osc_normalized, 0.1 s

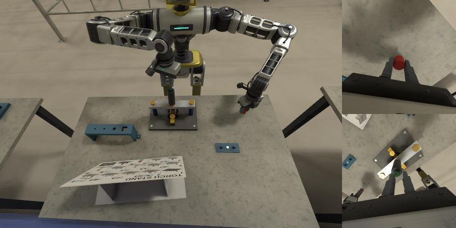R 415 -60 278, 0 0 -100, -45 -89 0, 22. L 404 357 44, 0 0 -100, -40 92 0, 28. Base. Camera 915 9 800, -54 -8 -84, -4 100 -7

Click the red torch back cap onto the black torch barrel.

[-0.037, -0.154, 0.029, -0.002, 0.001, -0.102, -0.12, 0.001, -0.106, 0.129, -0.001, -0.001, -0.059, 1.00, 0.000, 0.000, 0.000]
